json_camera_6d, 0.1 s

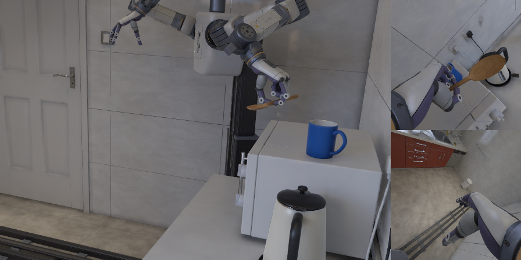R -302 -386 1847, -5 96 26, -98 1 -21, 96, tips 15 -12 123, 21 106 124, 4 106 125, -13 107 122, -28 104 102. L 223 -66 1196, 6 98 19, -82 -6 57, 1, tips 18 -34 106, 19 -56 108, 6 -45 64, -10 -42 58, -22 -41 52. Base. Camera 636, 5 -96 -26
{"right": {"position": [-0.302, -0.386, 1.847], "rotation": [0.200, 0.263, -0.944, -0.979, 0.008, -0.205], "gripper": 0.096, "thumb": [0.015, -0.012, 0.123], "index": [0.021, 0.106, 0.124], "middle": [0.004, 0.106, 0.125], "ring": [-0.013, 0.107, 0.122], "little": [-0.028, 0.104, 0.102]}, "left": {"position": [0.223, -0.066, 1.196], "rotation": [-0.572, 0.188, -0.798, -0.818, -0.059, 0.572], "gripper": 0.001, "thumb": [0.018, -0.034, 0.106], "index": [0.019, -0.056, 0.108], "middle": [0.006, -0.045, 0.064], "ring": [-0.010, -0.042, 0.058], "little": [-0.022, -0.041, 0.052]}, "base": [0.000, 0.000, 0.000]}

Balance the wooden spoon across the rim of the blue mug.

{"right": {"position": [-0.302, -0.386, 1.847], "rotation": [0.200, 0.263, -0.944, -0.979, 0.008, -0.205], "gripper": 0.096, "thumb": [0.015, -0.012, 0.123], "index": [0.021, 0.106, 0.124], "middle": [0.004, 0.106, 0.125], "ring": [-0.013, 0.107, 0.122], "little": [-0.028, 0.104, 0.102]}, "left": {"position": [0.278, -0.066, 1.185], "rotation": [-0.543, 0.195, -0.817, -0.835, -0.025, 0.549], "gripper": 0.000, "thumb": [0.018, -0.036, 0.104], "index": [0.020, -0.051, 0.105], "middle": [0.006, -0.045, 0.064], "ring": [-0.010, -0.042, 0.058], "little": [-0.021, -0.040, 0.053]}, "base": [0.000, 0.000, 0.000]}
